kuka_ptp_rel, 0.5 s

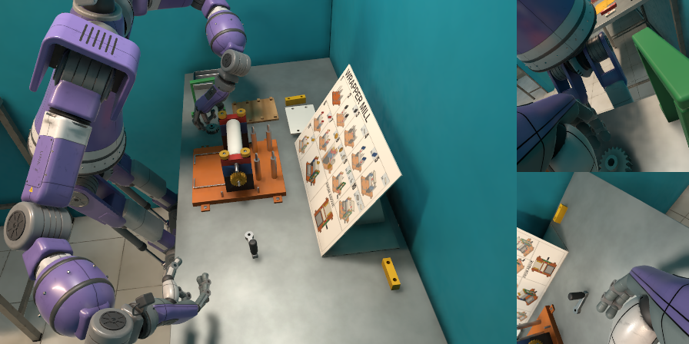R joints -14 41 58 78 106 -99 32, 216 -485 132, 17 97 -16, 63 -23 -74, 50, tips 15 14 124, 23 80 125, 7 80 125, -10 40 66. L joints 94 45 -110 116 103 -69 -96, 253 125 36, 0 3 -100, 94 34 1, 47, tips 16 -15 125, 25 -77 126, 6 -76 125, -10 -42 59. Torso joints 467. Base. Camera 368 -956 878, 1 70 -71, 99 -9 -7

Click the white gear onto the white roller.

R: GRIP(50.1)
L: PTP_REL {A1 1.67, A2 1.09, A3 1.37, A4 2.28, A5 1.37, A6 -1.67, A7 1.40}
L: GRIP(55.8)
L: SET_index({index_x -1.1, index_y -0.3, index_z 0.1})
L: SET_middle({middle_x 0.2, middle_y -0.1, middle_z 0.1})
L: SET_ring({ring_x 0.1, ring_y 0.5, ring_z 4.1})
